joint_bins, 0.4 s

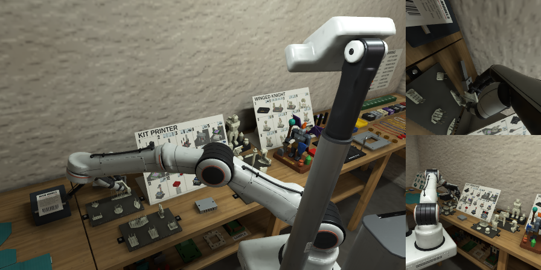R joints -68 58 49 -79 93 24, 504 585 79, 18 -56 -81, 95 31 0, 17, tips 21 47 177, 33 86 178, 9 86 178, -14 57 94, -30 56 85. Torso joints 441. Base. Camera -433 507 853, 83 -22 -51, -22 -97 6

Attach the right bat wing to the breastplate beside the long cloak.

128 130 130 129 125 133 32 128 128 128 128 128 128 128 128 128 128 128 128 128 128 128 128 128 128 128
